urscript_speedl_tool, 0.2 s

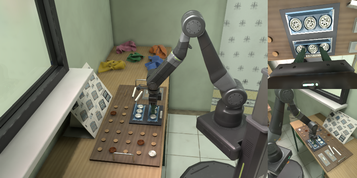R 78 879 1150, 0 100 0, 17 0 99, 52. Base. Camera 938, -3 53 84, 100 5 0

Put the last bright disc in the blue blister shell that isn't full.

speedl(in_tool([-0.008, -0.091, -0.042, 0.00, 0.00, 0.00]), a=5)
rq_move(135)
set_base([0.000, 0.000, 0.00])
